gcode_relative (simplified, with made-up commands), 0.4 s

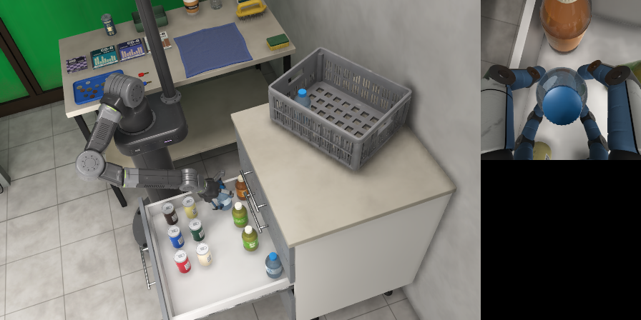R 309 250 76, -13 48 -87, 84 -41 -35, 62, tips 0 -38 146, 40 1 146, 1 40 146, -38 0 146. Camera 1464 132 1691, -63 12 -77, 30 95 -10

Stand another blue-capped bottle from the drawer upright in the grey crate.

G91 G1 X2.2 Y-0.1 Z58.8 A0.3 B0.6 C0.0 S47.2
